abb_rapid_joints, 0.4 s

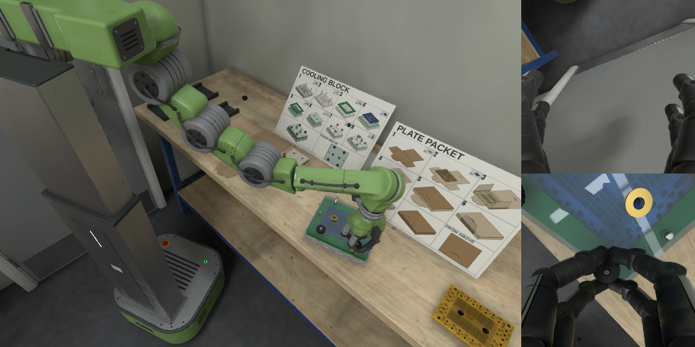R joints 89 40 11 54 130 133 96, 91 -765 72, -1 0 -100, 59 -80 0, 0, tips 19 -6 144, 18 6 142, -18 5 146, -18 -5 146. L joints 80 0 -11 126 68 -157 -57, 132 488 -8, 0 0 -100, -70 71 0, 126, tips 18 74 147, 18 -74 147, -18 -74 147, -18 74 147. Torso joints 745. Base. Camera -447 -696 832, 64 28 -71, 41 -91 0
T_ROB_R: MoveAbsJ [88.6,40.3,10.9,54.5,130.3,133.4,95.6], vmax, fine, tool0;
T_ROB_R: g_MoveTo 0.0;
T_ROB_R: Set_thumb [19.0,-6.4,143.8];
T_ROB_R: Set_index [18.4,6.4,142.2];
T_ROB_R: Set_middle [-18.4,4.8,146.1];
T_ROB_R: Set_ring [-18.4,-5.4,146.1];
T_ROB_L: MoveAbsJ [79.7,0.4,-10.7,126.3,67.7,-156.9,-57.2], vmax, fine, tool0;
T_ROB_L: g_MoveTo 126.1;
T_ROB_L: Set_thumb [18.4,74.0,146.6];
T_ROB_L: Set_index [18.4,-74.1,146.5];
T_ROB_L: Set_middle [-18.4,-74.1,146.5];
T_ROB_L: Set_ring [-18.4,74.1,146.5];
Set_torso [745.5];
Set_base [0.0,0.0,0.0];

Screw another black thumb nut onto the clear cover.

T_ROB_R: MoveAbsJ [88.4,41.6,9.0,54.9,130.2,133.9,112.1], vmax, fine, tool0;
T_ROB_R: Set_thumb [18.0,4.1,138.9];
T_ROB_R: Set_index [18.4,-4.3,137.2];
T_ROB_R: Set_middle [-18.4,-20.7,132.1];
T_ROB_R: Set_ring [-18.4,21.1,131.7];
T_ROB_L: MoveAbsJ [79.6,0.4,-10.7,126.3,67.7,-156.9,-57.0], vmax, fine, tool0;
Set_base [-0.1,0.1,0.0];
